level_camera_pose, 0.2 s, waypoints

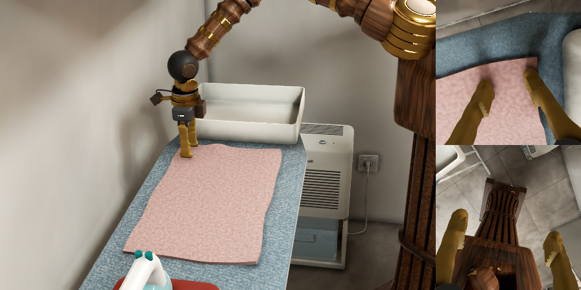R 388 373 1551, 0 100 0, 84 0 54, 100. L -101 684 1260, 0 100 0, 21 0 98, 41. Camera 1566, -2 48 88, 100 4 0
R597593638500600500584500554100 L475671565500600500521500598041

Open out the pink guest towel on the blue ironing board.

L478665565500600500521500598041
